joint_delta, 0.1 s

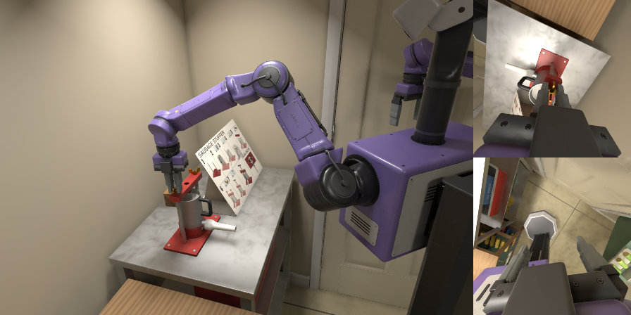R joints 155 66 68 129 1 -131 111, 301 -221 378, 0 0 -100, 0 -100 0, 94. L joints 140 4 -53 90 53 -77 113, 431 560 241, -1 1 -100, 46 89 0, 17. Torso joints 785. Base. Camera -395 618 722, 86 -28 -43, -34 -94 -6

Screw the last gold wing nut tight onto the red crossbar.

R498497500498499502499500 L508511513500481515413484 B500500500
